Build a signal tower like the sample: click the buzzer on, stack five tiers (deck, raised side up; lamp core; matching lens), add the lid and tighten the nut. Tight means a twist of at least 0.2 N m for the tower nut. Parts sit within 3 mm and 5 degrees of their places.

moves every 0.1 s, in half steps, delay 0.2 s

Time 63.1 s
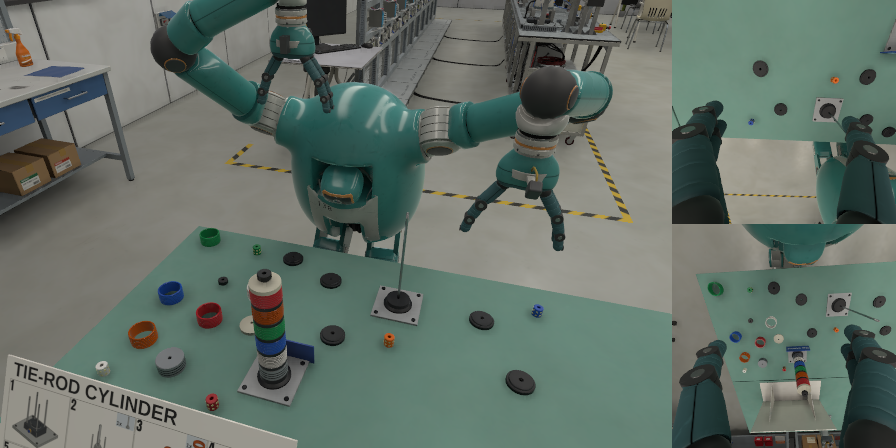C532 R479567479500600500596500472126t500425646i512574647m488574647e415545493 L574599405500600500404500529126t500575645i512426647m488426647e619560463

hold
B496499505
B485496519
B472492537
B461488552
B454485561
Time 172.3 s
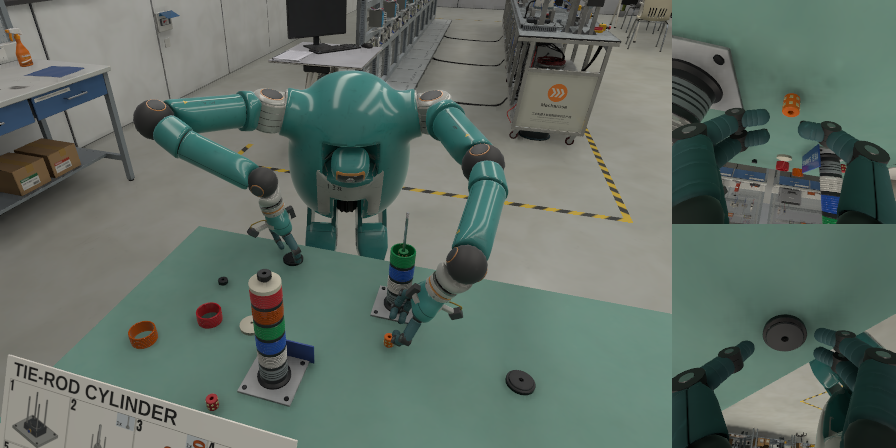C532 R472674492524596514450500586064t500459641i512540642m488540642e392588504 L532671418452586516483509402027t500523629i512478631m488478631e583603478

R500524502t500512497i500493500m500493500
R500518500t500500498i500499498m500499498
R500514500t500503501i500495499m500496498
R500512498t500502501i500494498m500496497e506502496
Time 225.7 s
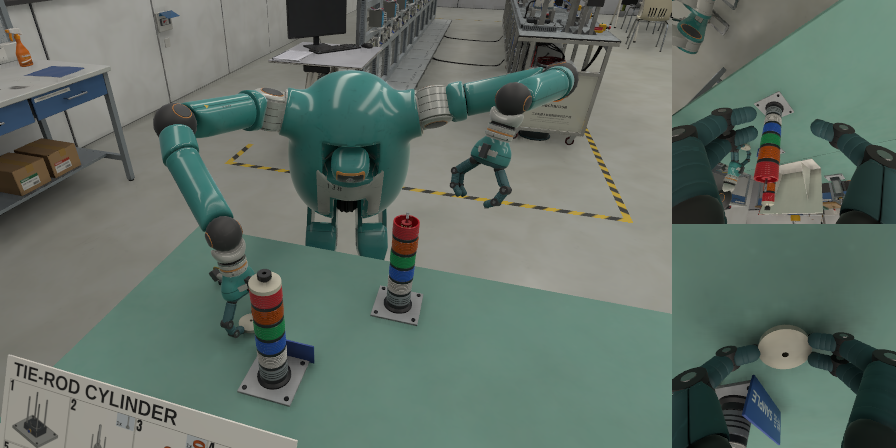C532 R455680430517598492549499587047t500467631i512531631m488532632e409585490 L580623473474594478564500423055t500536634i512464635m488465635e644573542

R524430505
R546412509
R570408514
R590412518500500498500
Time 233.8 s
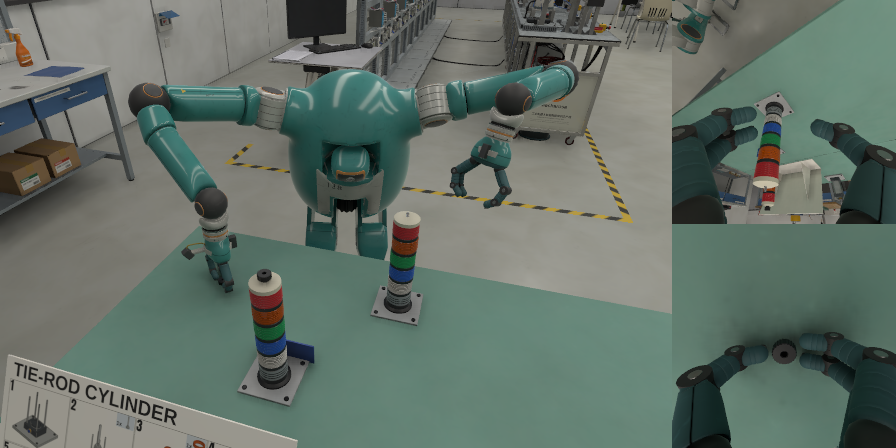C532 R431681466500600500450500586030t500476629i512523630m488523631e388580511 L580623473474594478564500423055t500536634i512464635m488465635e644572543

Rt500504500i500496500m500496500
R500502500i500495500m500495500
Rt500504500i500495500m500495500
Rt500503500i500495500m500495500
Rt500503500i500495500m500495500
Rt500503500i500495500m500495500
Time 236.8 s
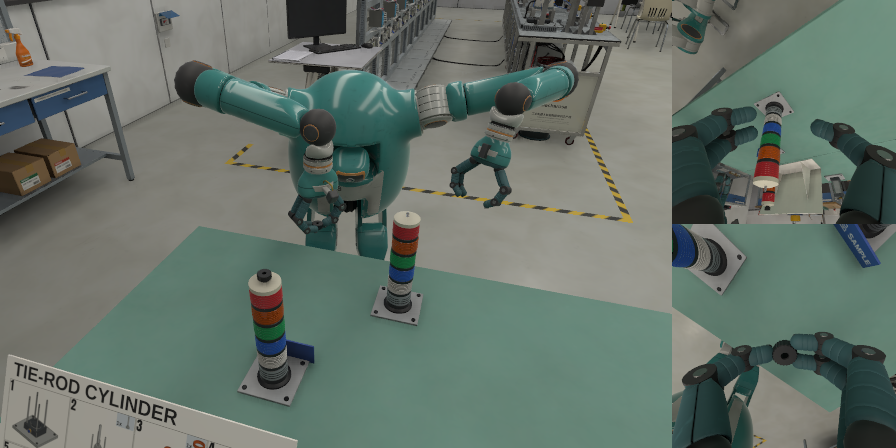C532 R498629456500600500420500440016t500482629i512514630m488515631e433562488 L580623473474594478564500423055t500536634i512464635m488465635e644573542

R600438484500436500500e600490494
R602440484500434500500e610496498
R600446486500436500500e614502504
R596454486500440500500m500494497e614506514
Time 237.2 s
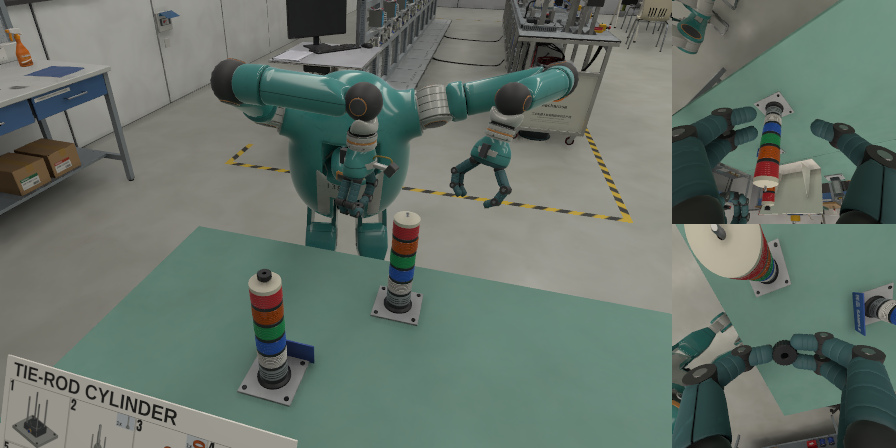C532 R517617453500600500452500413016t500482629i512514630m488515631e449560486 L580623473474594478564500423055t500536634i512464635m488465635e644572542

R578472488498452500500
R556488491498466500500
R526496493
R508498498500496498500
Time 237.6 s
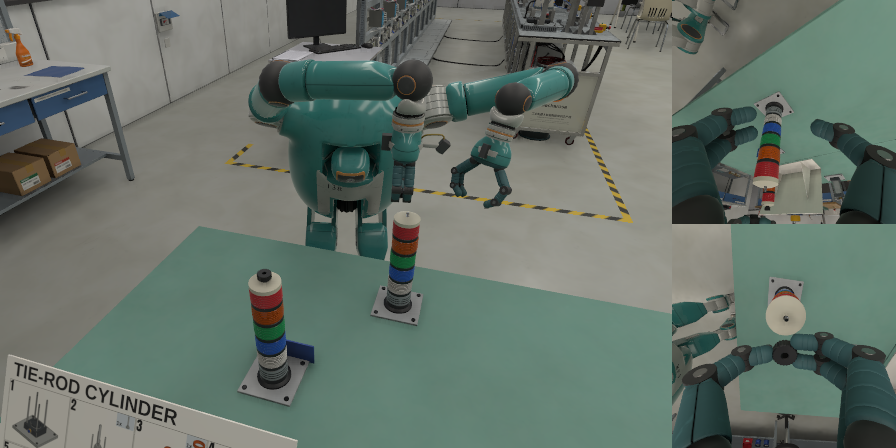C532 R537607451500600500493500400016t500482629i512514630m488515631e473562488 L580623473474594478564500423055t500536634i512464635m488465635e644573542

hold
hold
R500502500498500500500
hold
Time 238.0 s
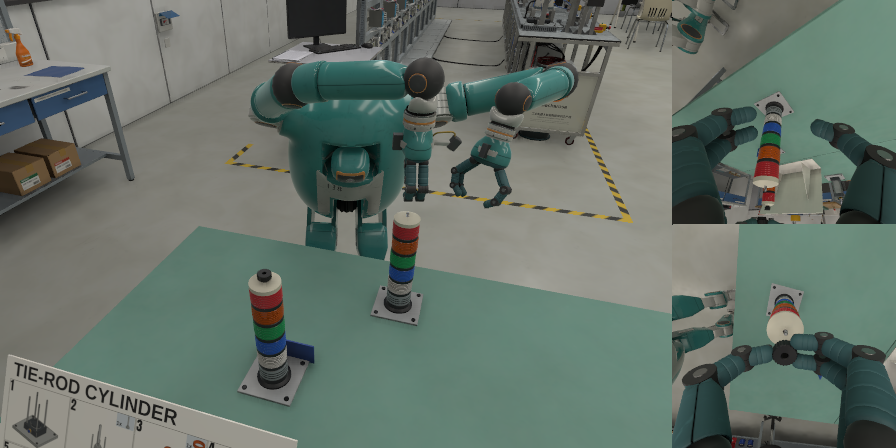C532 R540607450501600500500500400016t500482629i512514630m488515631e477563489 L580623473474594478564500423055t500536634i512464635m488465635e644573542

R498500498500500500500
hold
R500500500
hold
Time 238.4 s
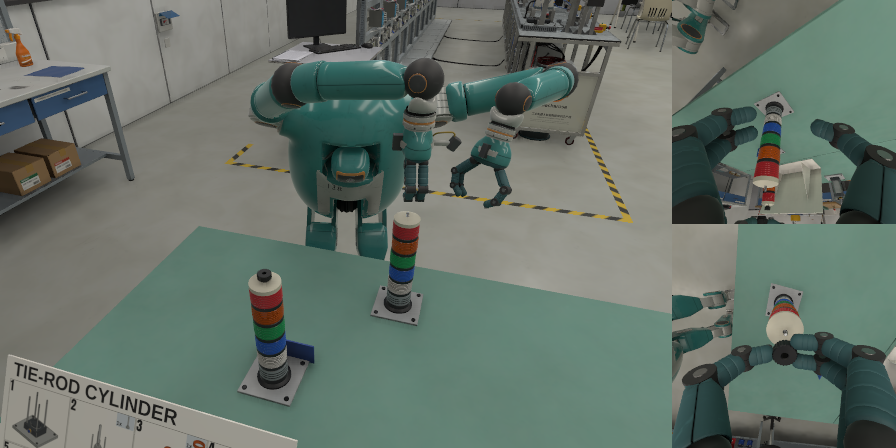C532 R540607450501600500501500400016t500482629i512514630m488515631e477563489 L580623473474594478564500423055t500536634i512464635m488465635e644573542

hold
hold
R500516500498500502500
R502534498
R502538498498500502500
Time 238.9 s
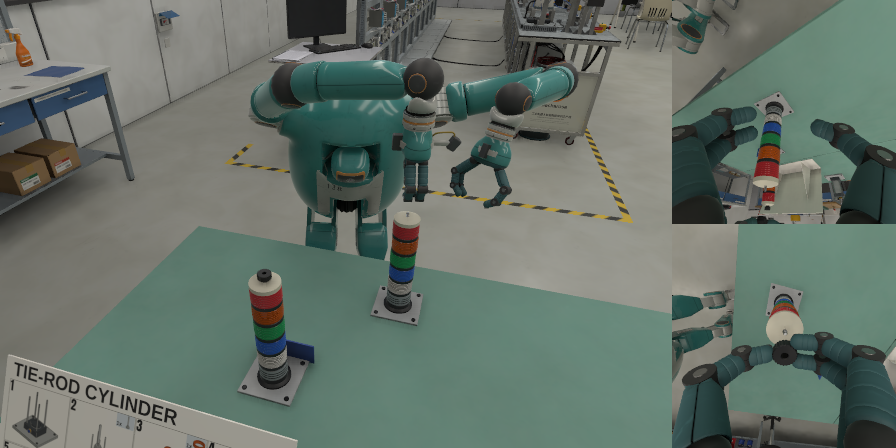C532 R540608450500600499501499400016t500482629i512514630m488515631e477563488 L580623473474594478564500423055t500536634i512464635m488465635e644573542

R500532500
R500520500
R498510500
R500506500
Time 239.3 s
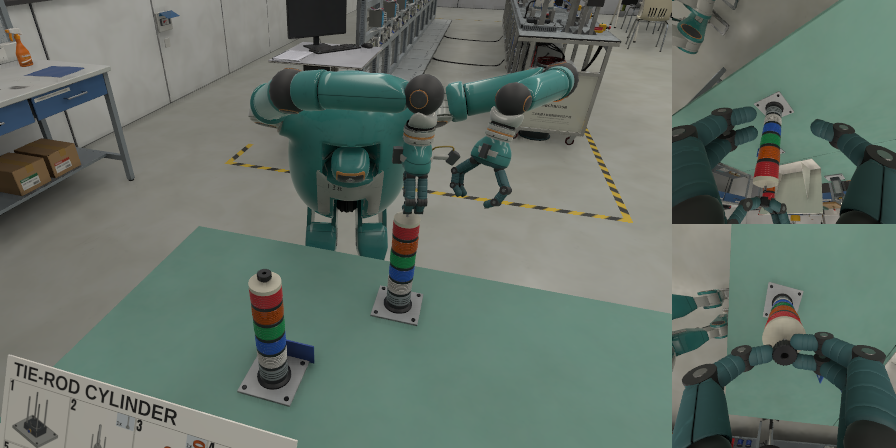C532 R540615450499600499501499400016t500482629i512514630m488515631e476566487 L580623473474594478564500423055t500536634i512464635m488465635e644573542

R500506500
R500506500
R500506500
R500508500
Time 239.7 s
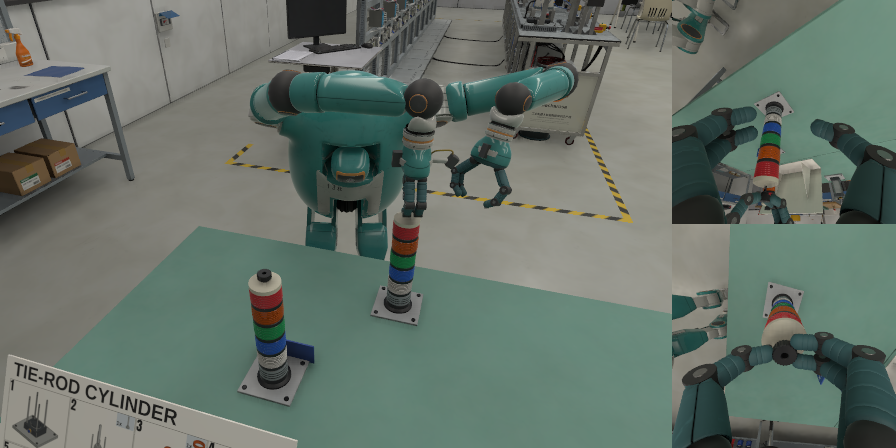C532 R540616450499600499501499400016t500482629i512514630m488515631e475566486 L580623473474594478564500423055t500536634i512464635m488465635e644573542

R500508500
hold
hold
R500484500
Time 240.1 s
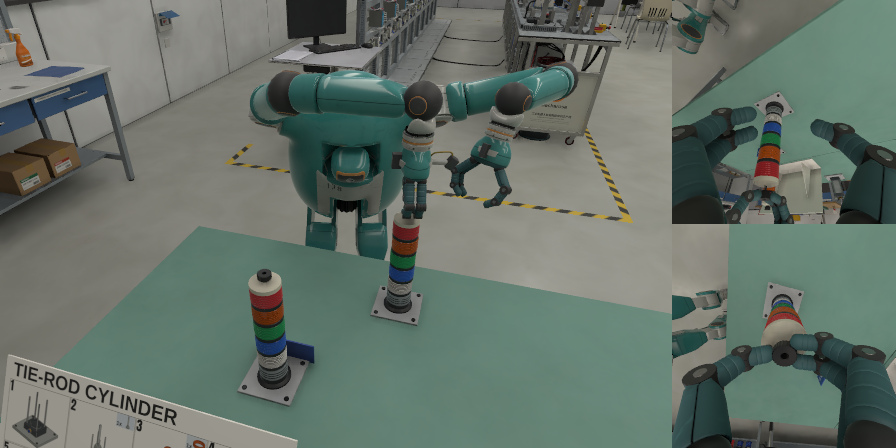C532 R540617450499600498501498400015t500482629i512514629m488515630e475566486 L580623473474594478564500423055t500536634i512464635m488465635e644573542

R500462500
R500452500
R500458500
R500474500
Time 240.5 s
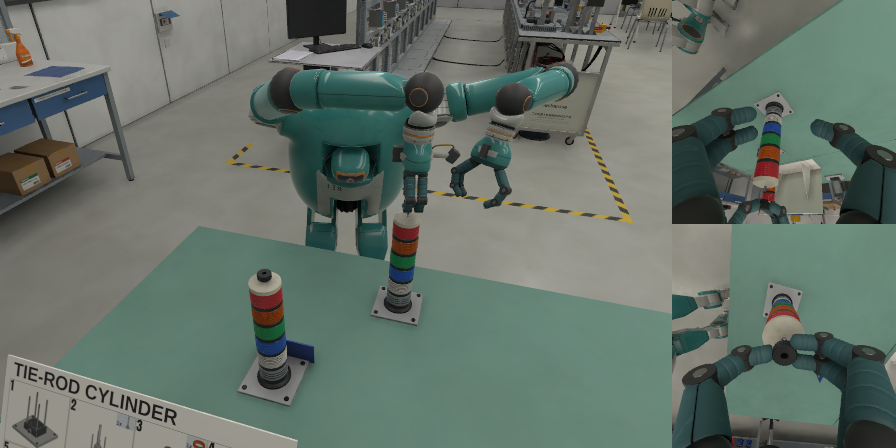C532 R540612450499600499501499400016t500482629i512514630m488515630e476565487 L580623473474594478564500423055t500536634i512464635m488465635e644573542

hold
hold
Ri500496500m500494497
hold
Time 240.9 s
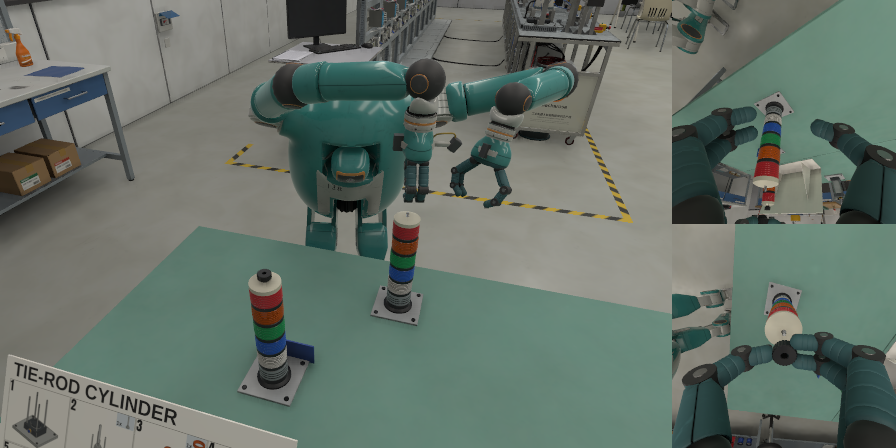C532 R540607450499600499501499400016t500482629i512514630m488515630e478563489 L580623473474594478564500423055t500536634i512464635m488465635e644573542

hold
hold
R500516500502500500500
R500532500506500500500
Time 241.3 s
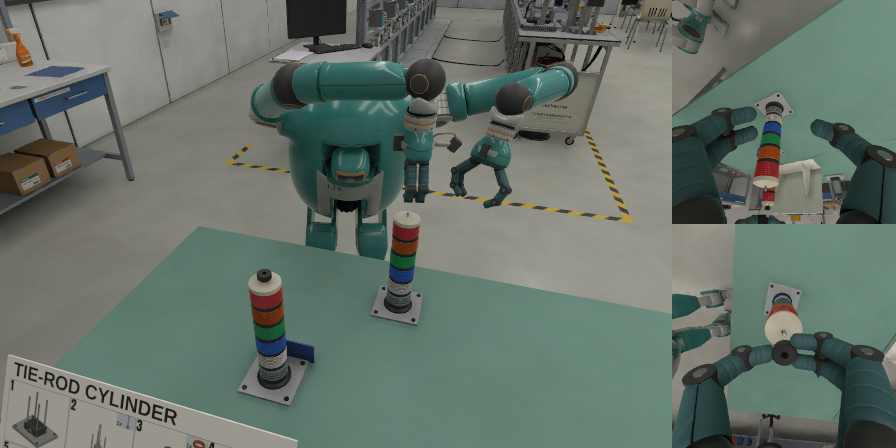C532 R540607450499600499501499400016t500482629i512514631m488515630e478563489 L580623473474594478564500423055t500536634i512464635m488465635e644573542

R500536500
R500530500
R498520500t500505498i500496497
R500510500
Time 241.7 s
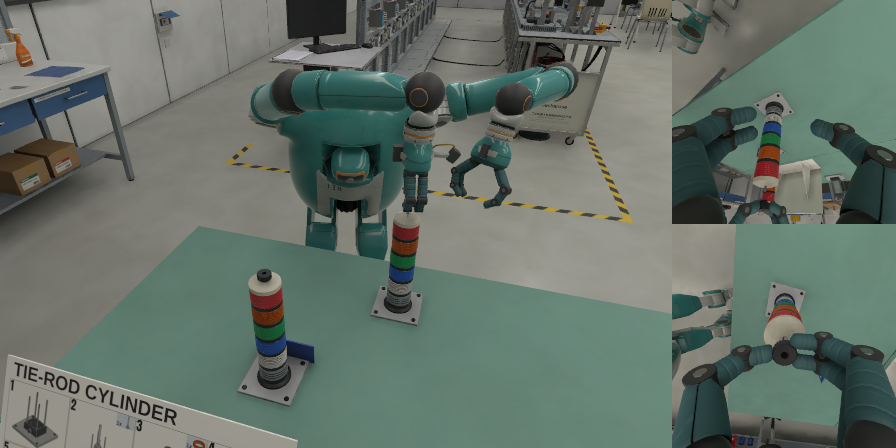C532 R540613450499600501501501400016t500482629i512514631m488515630e477566487 L580623473474594478564500423055t500536634i512464635m488465635e644573542

R500504500
R500506500
R500506500
R500508500
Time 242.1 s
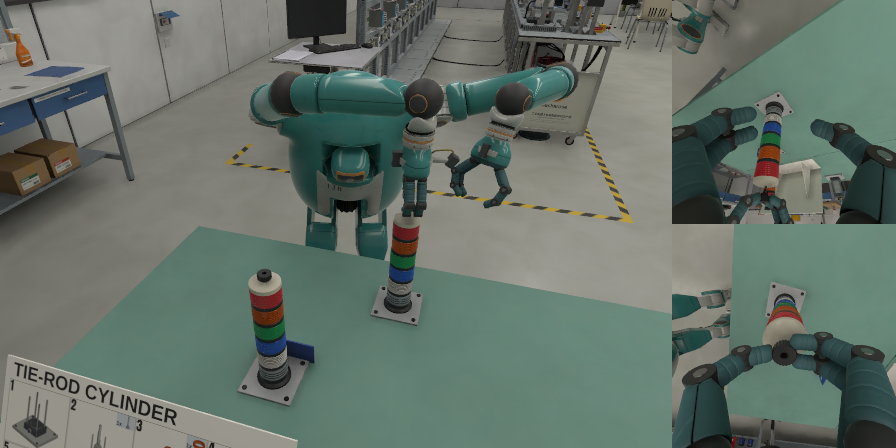C532 R540616450499600501501501400016t500482630i512514630m488515630e476567486 L580623473474594478564500423055t500536634i512464635m488465635e644573542

R500508500
R500508498
hold
hold
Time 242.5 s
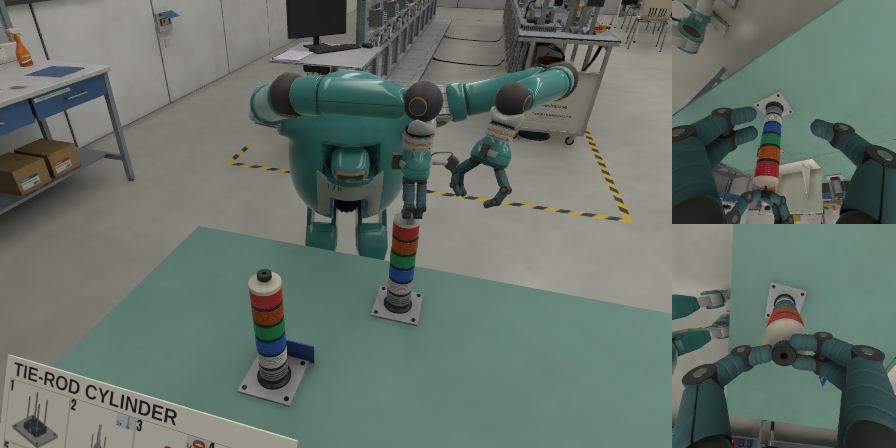C532 R540617450500600501501501400016t500481629i512513629m488514629e476567486 L580623473474594478564500423055t500536634i512464635m488465635e644573542

R498506500
hold
hold
R500506498500524500500t500507497
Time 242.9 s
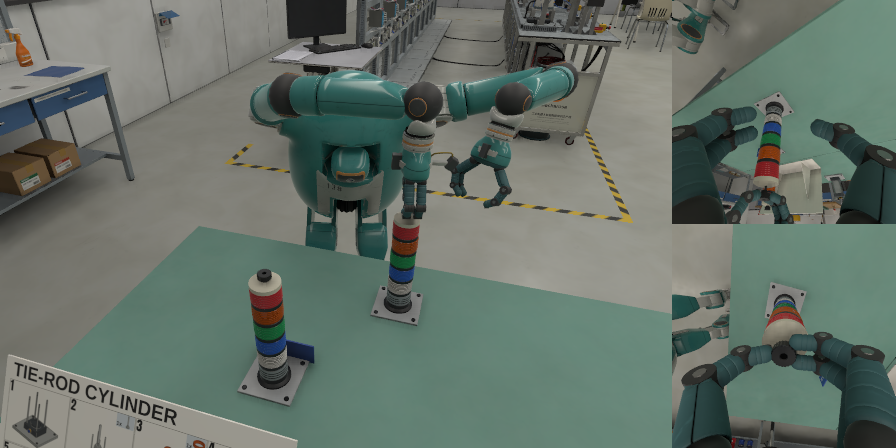C532 R540617450500600501501501400015t500481629i512513629m488514629e476567486 L580623473474594478564500423055t500536634i512464635m488465635e644573542

R500506498500550500500i500496499
R500506498500580500500e500490506
R500506498500604498500
R500506498500616498500
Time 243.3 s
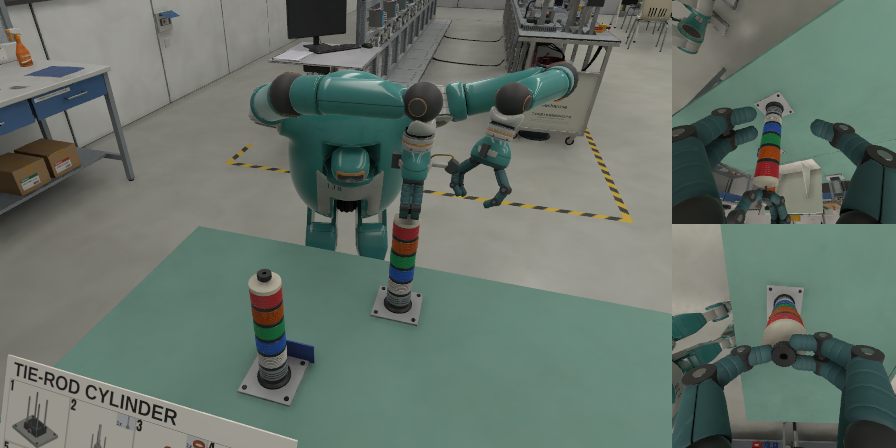C532 R540617450500600501476501403015t500481629i512513629m488514629e476567486 L580623473474594478564500423055t500536634i512464635m488465635e644573542

R498506498500618498500
R500504498500618498500
R500504498500618500500e504484510
R500504500500618498500
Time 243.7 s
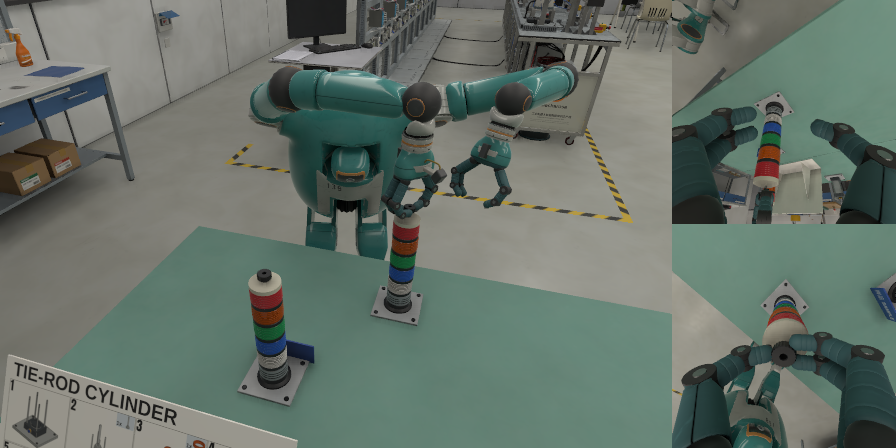C532 R540617449501600501407501464015t500482629i512513629m488514629e476564488 L580623473474594478564500423055t500536634i512464635m488465635e644573542

R500502500498618498500
R500500500500616498500
R502498500500616498500
R502498500500616498500e510480514
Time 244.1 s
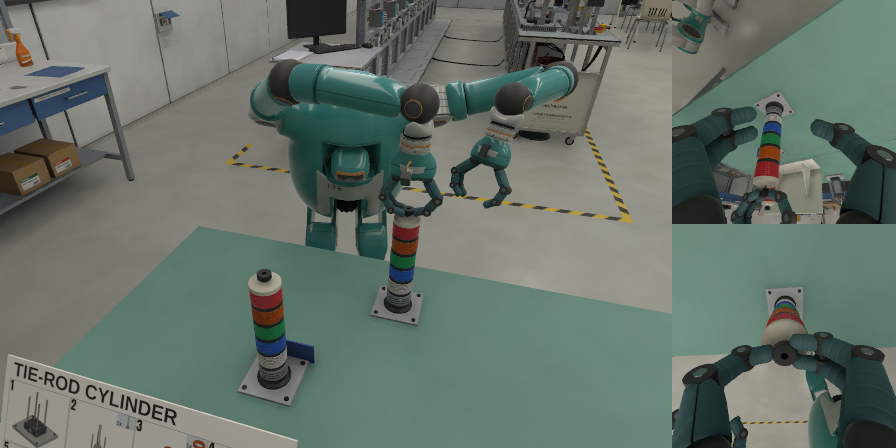C532 R540618449501600500408501539015t500482629i512514630m488515630e476561489 L580623473474594478564500423055t500536634i512464635m488465635e644572542

R502498500500616498500
R502498500498618500500
R500498502498616500500
R502496502500616498500
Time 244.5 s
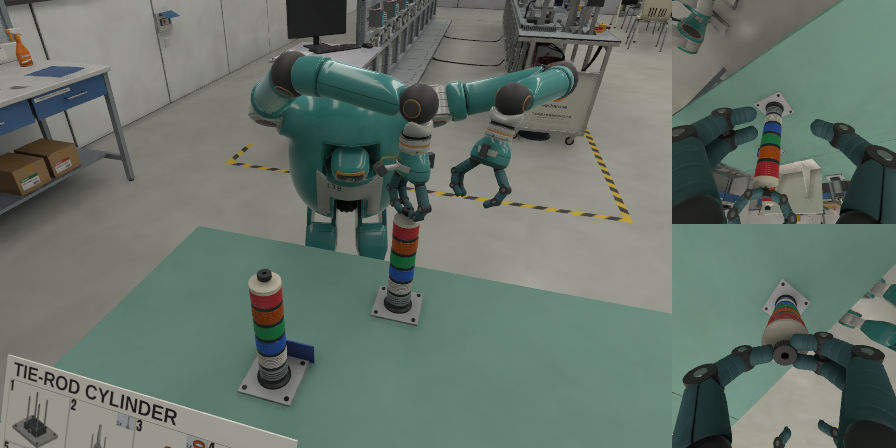C532 R540618449501600499481501598015t500482629i512514630m488515630e477557492 L580623473474594478564500423055t500536634i512464635m488465635e644572542

R502498502500618498500
R502498502498618498500e518482520
R502496502498616498500
R502496502500616498500
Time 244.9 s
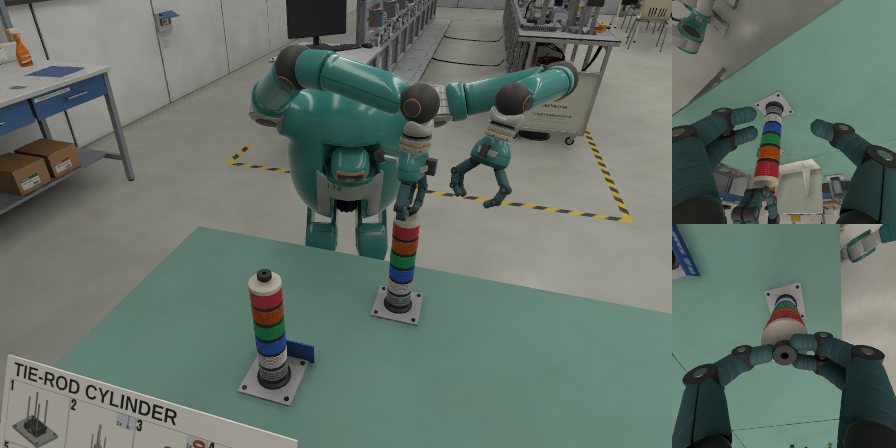C532 R539618449500600499555501584015t500482630i512514630m488515630e479555494 L580623473474594478564500423055t500536634i512464635m488465635e644572542

R502496500500616498500
R502496502500616498500t500507495
R502496502498612498500
R502496502498588500500
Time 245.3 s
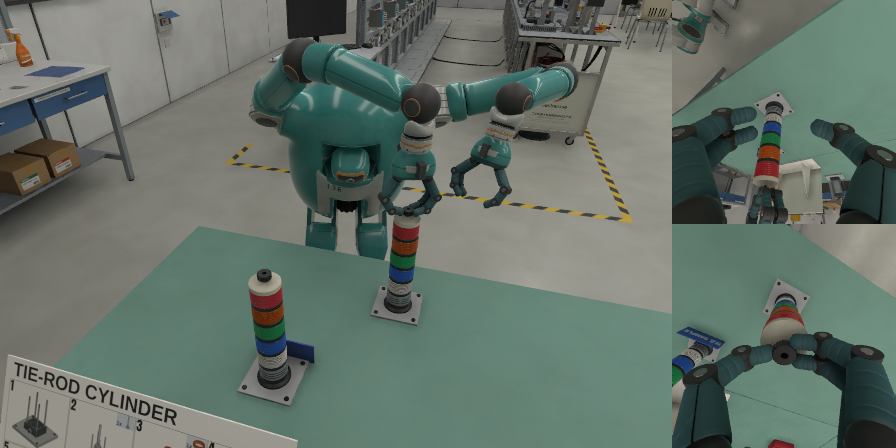C532 R540618450499600500599501512015t500482630i512514630m488515630e483552498 L580623473474594478564500423055t500536634i512464635m488465635e644573542

R502496502500564500500
R502496500500554498500e514494512
R502496502500550500500e533488529
R502496502500540500500e545488541
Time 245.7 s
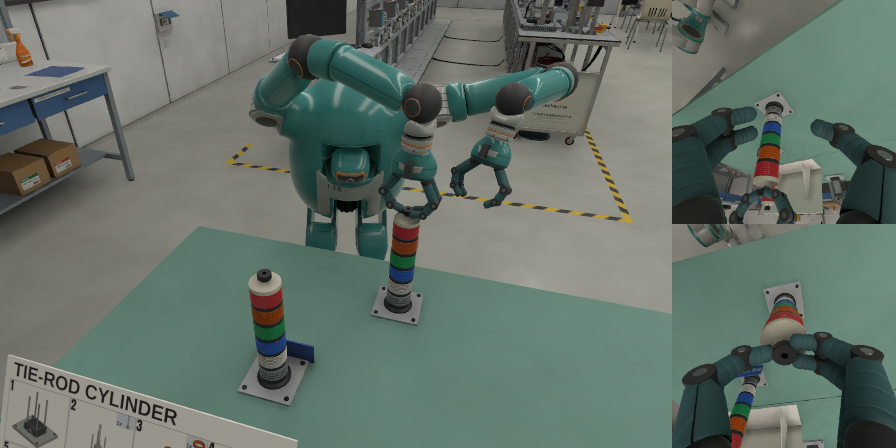C532 R540618450499600500586501449015t500482629i512513630m488515630e486550501 L580623473474594478564500423055t500536634i512464635m488465635e644573542

R502496502500520500500
hold
hold
hold
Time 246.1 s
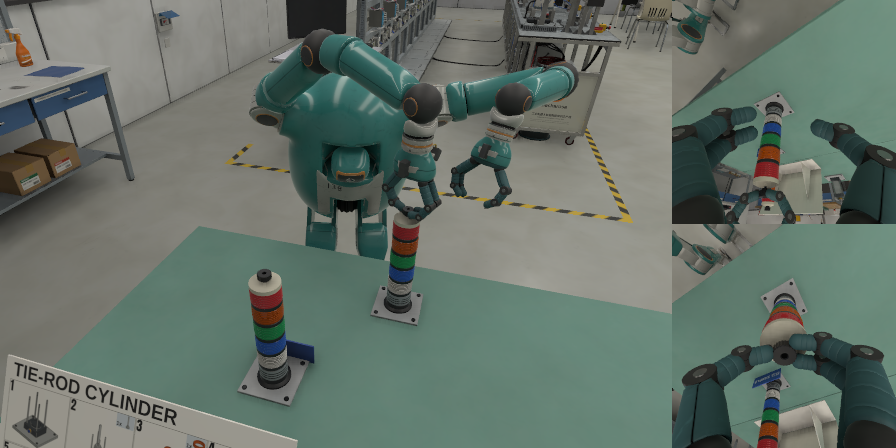C532 R540618450499600501575501433015t500482629i512513630m488515631e492549506 L580623473474594478564500423055t500536634i512464635m488465635e644573542

R500500500500500500500
hold
hold
hold
R500500500
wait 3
R500496500500494500500t500505498i500497499m500495498
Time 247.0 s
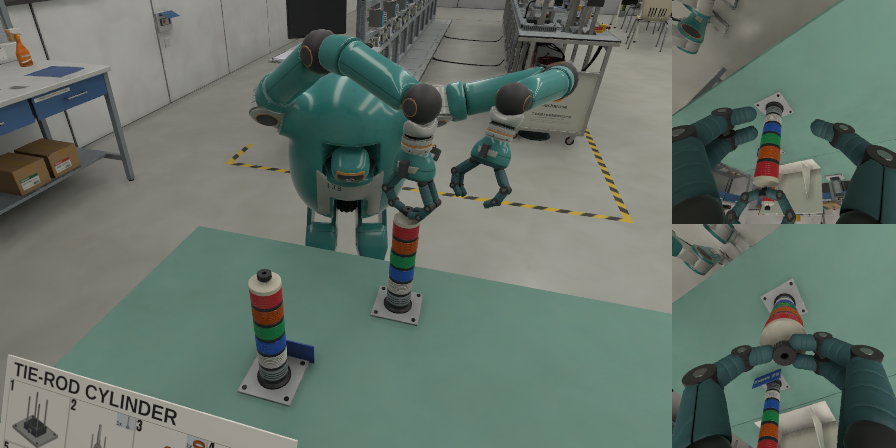C532 R540619450499600501575501433015t500482629i512513630m488515630e492549506 L580623473474594478564500423055t500536634i512464635m488465635e644573542

R502494500500488500500t500502499i500499499m500498499
R502496500500488500500t500499500i500501500m500501500e486500494
R500496500500486498500t500498500i500502500m500502500
R500498500500464500500t500498499i500503500m500503500e474504481
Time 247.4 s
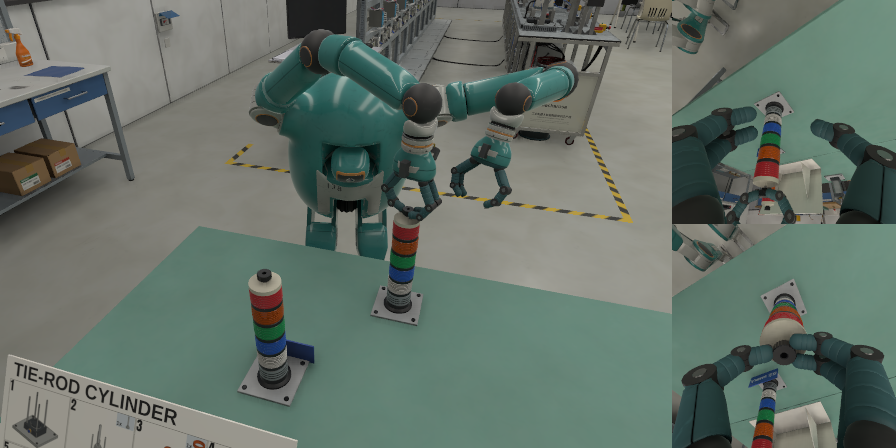C532 R540618450499600501578501438017t500481630i512514630m488515631e492549505 L580623473474594478564500423055t500536634i512464635m488465635e644573542

R500502500500436502500e465512469
R498502498502414500500e461518463
R498500498502400500500
R500502500500392502500
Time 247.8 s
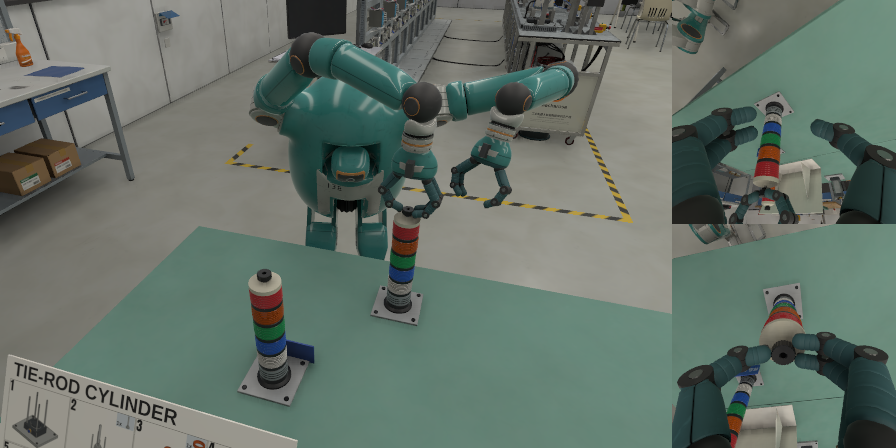C532 R540618450500600500597500477022t500478629i512517630m488518631e484551499 L580623473474594478564500423055t500536634i512464635m488465635e644572543

R502500500500390502500
R500500500502390502500
R500500500502390502500
R500502500500390502500
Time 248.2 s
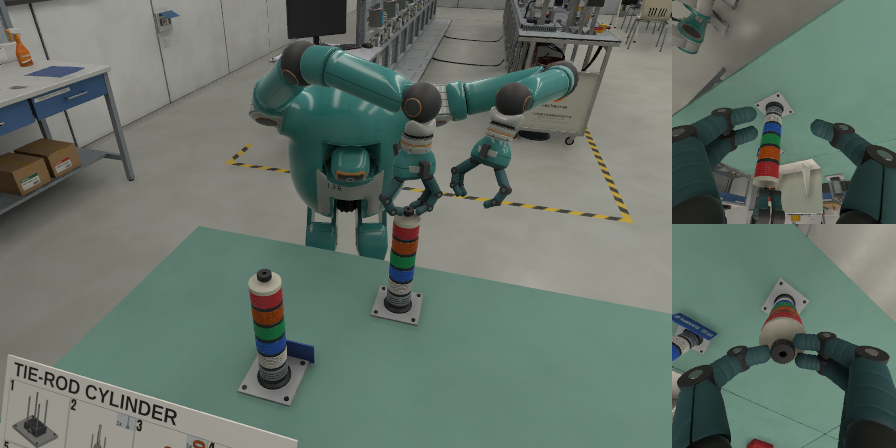C532 R540618450500600500589500546022t500478629i512517630m488519631e482553496 L580623473474594478564500423055t500536634i512464635m488465635e644572543

R500500500500390500500
R500500500502390502500
R500500500500390502500
R500502502500390502500t500501500i500502500
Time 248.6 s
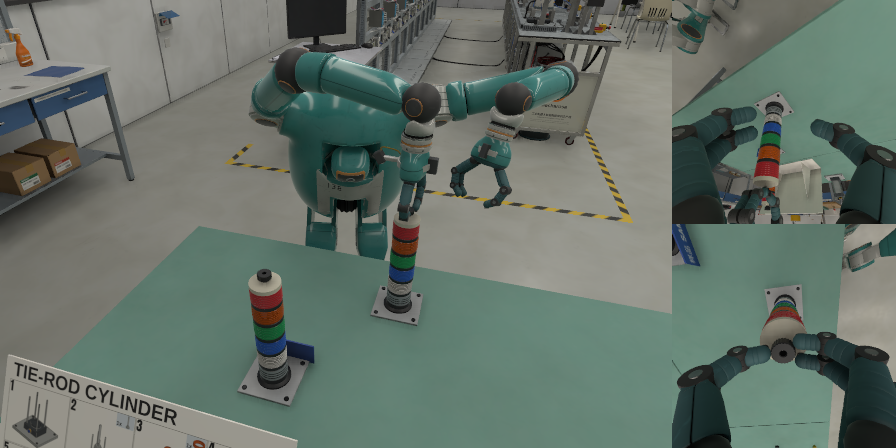C532 R540618450500600500526500597022t500478629i512517630m488519631e479556493 L580623473474594478564500423055t500536634i512464635m488465635e644572543

R500500500500390502500
R500500500502390502500
R500500500502390502500t500501500e496510494
R500502500502390500500
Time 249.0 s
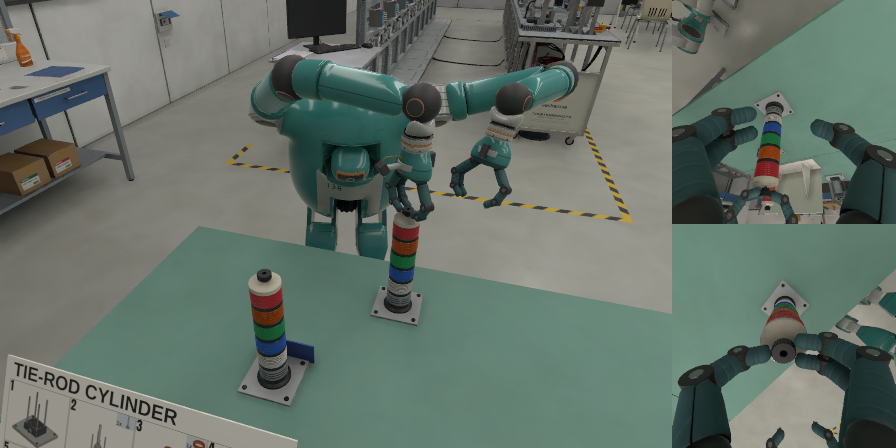C532 R540618450499600500446500584023t500479629i512518631m488519631e477559490 L580623473474594478564500423055t500536634i512464635m488465635e644572543

R500500500500390500500
R500500500500390502500
R500500500500390502500
R502500502502390502500e498510496
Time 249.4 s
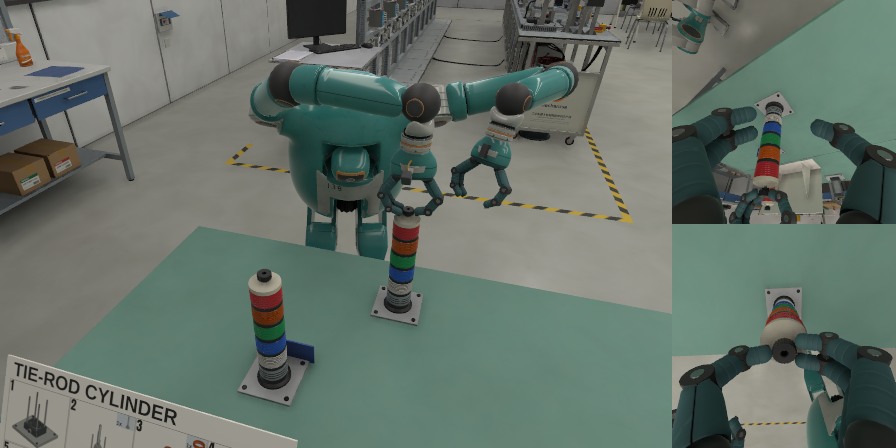C532 R540618449500600499400500508022t500479629i512519631m488519631e475563488 L580623473474594478564500423055t500536634i512464635m488465635e644572542

R500500500502390500500e498502498
R500500500500390500500
R500500500500390502500
R502500500500390502500
